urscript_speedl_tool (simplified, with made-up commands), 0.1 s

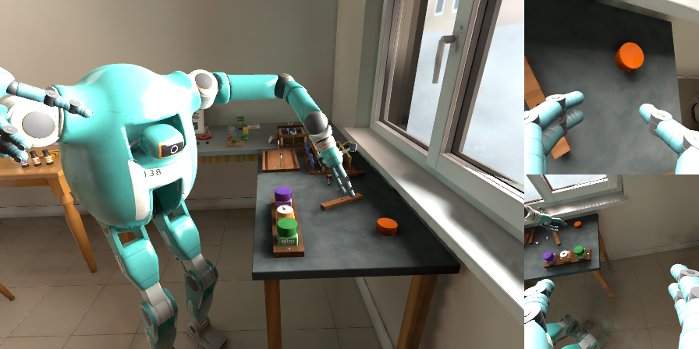R -334 96 431, 77 64 3, -6 12 -99, 126, tips 0 -75 146, 12 74 147, -12 74 147. L 249 421 774, 40 85 -33, -10 -32 -94, 62, tips 0 40 145, 12 -39 146, -12 -39 146. Base. Camera 523, -2 41 91, 100 5 0

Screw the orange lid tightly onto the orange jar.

right: speedl(in_tool([0.000, 0.000, 0.000, 0.00, 0.00, 0.00]), a=5)
right: rq_move(0)
right: set_thumb([0.000, 0.000, 0.000])
right: set_index([0.000, 0.000, 0.000])
right: set_middle([0.000, 0.000, 0.000])
left: speedl(in_tool([0.068, -0.039, 0.026, -0.06, 0.01, -0.88]), a=5)
left: rq_move(128)
left: set_thumb([0.000, 0.000, 0.000])
left: set_index([0.000, 0.000, 0.000])
left: set_middle([0.000, 0.000, 0.000])
set_base([0.000, 0.000, 0.00])
